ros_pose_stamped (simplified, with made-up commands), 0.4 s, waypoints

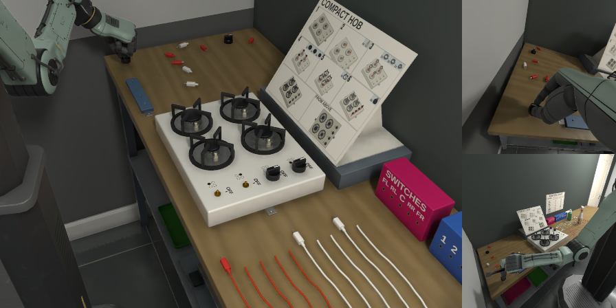R 727 -194 866, 30 -1 -96, -2 -100 0, 0, tips 19 44 148, 23 68 150, 8 52 78, -13 50 70. Base. Camera -621 -313 1559, 76 -12 -64, -15 -99 1
pose: {position: {x: 0.7271, y: -0.1936, z: 0.8659}, orientation: {x: 0.989, y: -0.009, z: 0.149, w: 0.002}}
gripper: {position: 0.0000}
thumb: {thumb_x: 0.0193, thumb_y: 0.0437, thumb_z: 0.1482}
index: {index_x: 0.0227, index_y: 0.0679, index_z: 0.1501}
middle: {middle_x: 0.0083, middle_y: 0.0519, middle_z: 0.0776}
ring: {ring_x: -0.0134, ring_y: 0.0498, ring_z: 0.0696}
base: {forward: 0.0000, left: 0.0000, turn_left: 0.000}

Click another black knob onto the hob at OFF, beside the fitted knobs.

pose: {position: {x: 0.6695, y: -0.2323, z: 0.9036}, orientation: {x: 0.987, y: -0.058, z: 0.150, w: 0.011}}
gripper: {position: 0.0002}
thumb: {thumb_x: 0.0214, thumb_y: 0.0580, thumb_z: 0.1435}
index: {index_x: 0.0245, index_y: 0.0542, index_z: 0.1453}
middle: {middle_x: 0.0083, middle_y: 0.0529, middle_z: 0.0763}
ring: {ring_x: -0.0134, ring_y: 0.0510, ring_z: 0.0676}
